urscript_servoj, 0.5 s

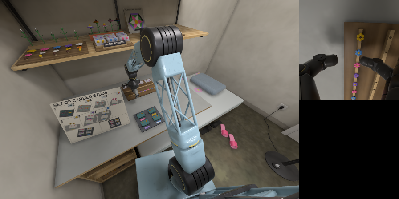R joints -13 34 2 96 -2 48 1, 740 175 831, 3 1 -100, 97 25 3, 48, tips 0 -37 158, 30 122 159, 0 34 160, -30 125 157. Torso joints 344. Base. Camera 19 186 1496, 67 -15 -72, -22 -98 0
servoj([-0.2242, 0.5942, 0.0372, 1.6817, -0.0262, 0.8383, 0.0226])
rq_move(175)
set_thumb([0.000, -0.037, 0.158])
set_index([0.030, 0.122, 0.159])
set_middle([0.000, 0.034, 0.160])
set_ring([-0.030, 0.125, 0.157])
set_torso([0.344])
set_base([0.000, 0.000, 0.0000])

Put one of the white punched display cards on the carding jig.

servoj([-0.2575, 0.8229, 0.0399, 1.2686, -0.0340, 1.0366, 0.0388])
set_index([0.030, 0.126, 0.156])
set_ring([-0.030, 0.124, 0.157])
